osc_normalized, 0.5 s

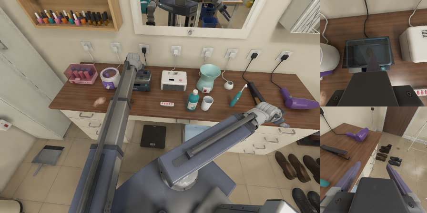R -113 -750 210, -36 -73 -59, -90 44 0, 80. L 705 -437 140, 33 -33 -88, -71 -71 0, 0. Camera 16 -49 802, 45 -37 -81, -64 -77 0

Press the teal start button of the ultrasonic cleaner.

[-0.001, 0.000, 0.000, 0.000, 0.000, 0.000, -1.00, 0.001, 0.001, -0.075, 0.154, 0.149, 0.000, 1.00]
